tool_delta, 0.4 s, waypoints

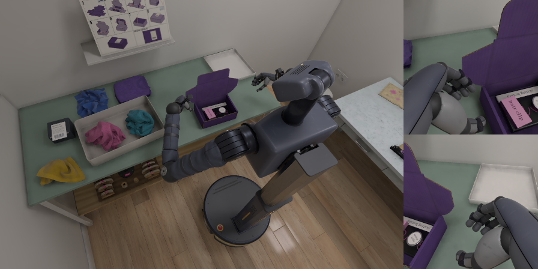R 405 1002 992, -56 78 -27, -40 3 92, 42, tips 15 17 124, 21 74 125, 4 74 125, -13 75 121, -27 76 109. L -7 1020 830, 57 79 24, 38 0 -92, 42, tips 15 -17 124, 21 -74 126, 4 -74 125, -12 -75 122, -27 -77 109. Base. Camera 2001, 5 85 53, 100 -6 0

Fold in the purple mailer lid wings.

R500517510497515500488t500507500i500493500m500494500r500493500l500494500 L469490470500515499487t500494500i500507500m500506500r500507500l500507500 B500500500
